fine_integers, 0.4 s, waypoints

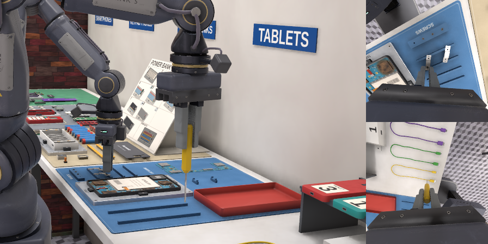R 348 -402 1075, 0 0 -100, -96 -27 0, 15. L 376 162 882, -1 1 -100, 49 87 0, 9. Base. Camera -86 -1355 1301, 40 90 -18, 92 -40 4
34835,-40178,107466,25033,-18970,51,1494,37590,16184,88199,-8006,-30271,-51,929,0,0,0

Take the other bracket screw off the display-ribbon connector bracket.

34763,-40170,107503,25033,-18976,46,0,38068,16037,87907,-8024,-30330,-45,964,-7,6,0
